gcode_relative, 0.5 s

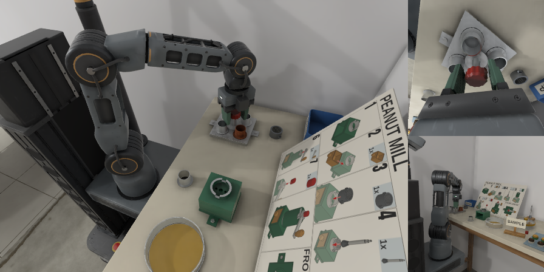R 354 208 57, 0 0 -100, 71 70 0, 47. Base. Camera 487 -307 513, -30 63 -72, 92 39 -4

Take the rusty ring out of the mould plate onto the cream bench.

G91 G1 X20.1 Y-20.2 Z-1.1
